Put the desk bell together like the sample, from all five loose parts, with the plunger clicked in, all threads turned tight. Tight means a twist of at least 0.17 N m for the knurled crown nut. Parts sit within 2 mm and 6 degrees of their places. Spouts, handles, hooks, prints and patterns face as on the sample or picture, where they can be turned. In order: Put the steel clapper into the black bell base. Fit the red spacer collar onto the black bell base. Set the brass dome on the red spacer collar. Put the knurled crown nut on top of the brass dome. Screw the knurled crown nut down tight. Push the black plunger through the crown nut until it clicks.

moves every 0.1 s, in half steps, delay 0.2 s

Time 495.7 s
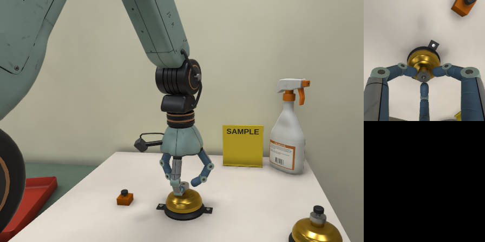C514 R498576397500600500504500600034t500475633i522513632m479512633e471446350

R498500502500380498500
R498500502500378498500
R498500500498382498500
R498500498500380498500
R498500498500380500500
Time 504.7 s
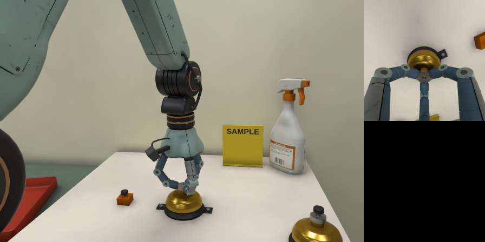C514 R498577397500600500485500599019t500481631i516509631m486508631e471446351

R500498498500614502500t500511493i486491489
R500498498500612500500m512492490
R500498498500614500500
R500498500500608500500i487491490m512492491
R498498500502602500500
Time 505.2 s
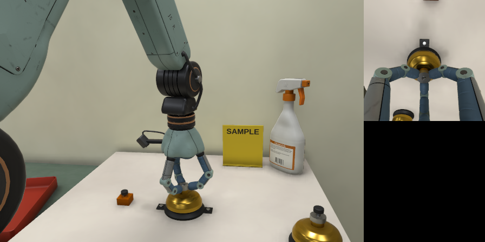C514 R498578397500600500580500560019t500481631i515509631m486508631e471446351

R498498500502596500500t500509495i489492492m510492493
R498498500500586502500i488492491m511491492
R498498500500578502500t500510494i487492490m511491491
R498498502500572500500
R498498502500564500500m510490491
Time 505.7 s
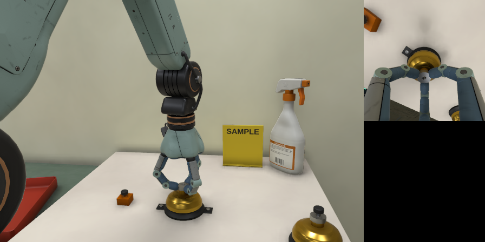C514 R498577396499600500598501480019t500481631i516508631m486509631e471446350

R500498502500558500500
R500498502500558500500
R500498502500558500500i484496490
R500498502500548500500
R502498502500532500500
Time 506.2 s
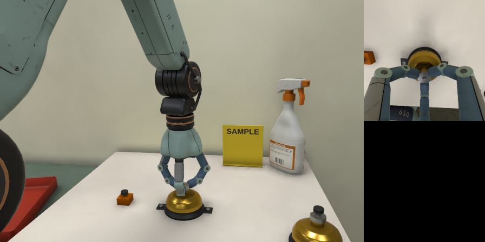C514 R497578396500600500573500431019t500481631i518505631m487508631e471446350

R502498502500524500500
R500498500500520500500i484499490m510488491
R498498500500518500500
R498498498500518500500t500509495i485501491m509487491
R500498498500528500500
